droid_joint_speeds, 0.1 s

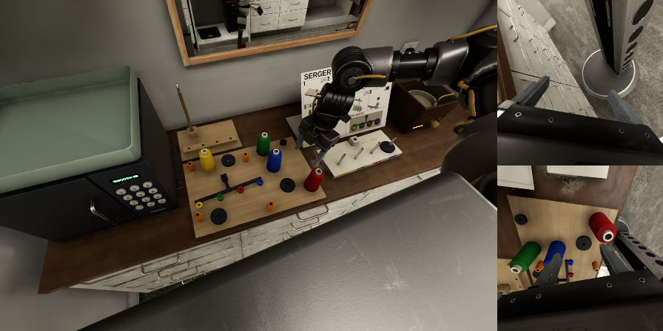R joints 88 60 -105 116 -70 -2 39, 420 -360 1062, -4 13 -99, -96 -27 0, 72. L joints -32 39 -7 124 -72 -20 134, 123 202 910, -9 -66 -75, -57 65 -51, 110. Torso joints 938. Base. Head -22 57. Camera 115 -26 1621, 50 -20 -84, -37 -93 0

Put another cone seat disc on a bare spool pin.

[-0.24, -0.26, -0.14, 0.08, 0.31, -0.32, 0.31, 0.35, 0.00, 0.03, 0.01, 0.09, -0.02, 0.00, 0.10, 0.00, -0.024, 0.000, 0.000, 0.00, 0.00, 0.00]
